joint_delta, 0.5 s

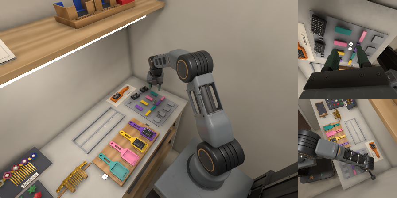R joints 24 42 82 0 56 34, 552 -214 116, 0 0 -100, -84 -54 0, 48. Torso joints 493. Base. Camera 89 321 759, 47 -49 -73, -71 -70 1

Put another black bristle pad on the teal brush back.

R478619300499578729500 B500500500
